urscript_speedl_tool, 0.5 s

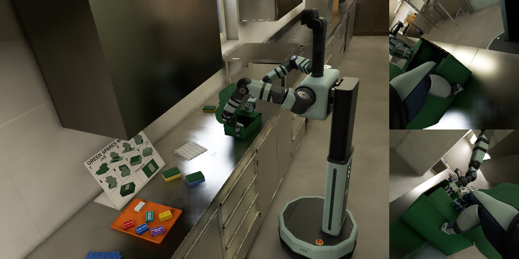R 262 991 1958, -24 91 -33, -53 -41 -74, 47, tips 13 9 105, 17 69 105, 3 69 105, -10 70 102. L 152 1061 1766, -4 100 -8, -74 -8 -67, 3, tips 15 -30 104, 17 -47 104, 4 -45 104, -10 -42 101. Base. Camera 1975, -7 48 87, 99 14 0

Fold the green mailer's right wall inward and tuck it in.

speedl(in_tool([-0.003, -0.029, 0.068, 0.53, 0.03, -0.08]), a=5) # right
rq_move(135) # right
set_thumb([0.000, 0.016, -0.002]) # right
set_index([0.000, -0.009, -0.002]) # right
set_middle([0.002, -0.006, -0.003]) # right
set_ring([0.000, -0.013, 0.000]) # right
speedl(in_tool([0.001, 0.003, -0.017, 0.00, 0.00, 0.00]), a=5) # left
rq_move(255) # left
set_thumb([-0.008, 0.074, 0.044]) # left
set_index([0.003, -0.042, 0.021]) # left
set_middle([0.001, -0.019, 0.010]) # left
set_ring([-0.002, -0.010, 0.004]) # left
set_base([0.000, 0.000, 0.000])
